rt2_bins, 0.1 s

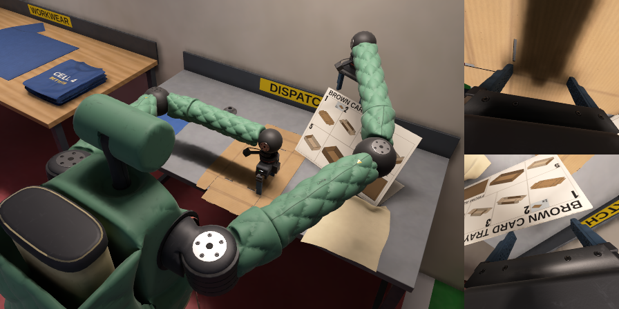R 1014 -243 277, 1 0 -100, 39 92 0, 110. L 632 -99 15, 0 0 -100, 100 6 0, 109. Base. Camera -316 -544 1054, 64 41 -65, 55 -83 2

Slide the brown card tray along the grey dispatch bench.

0 128 128 128 128 128 128 0 128 128 128 128 128 128 0 128 128 128
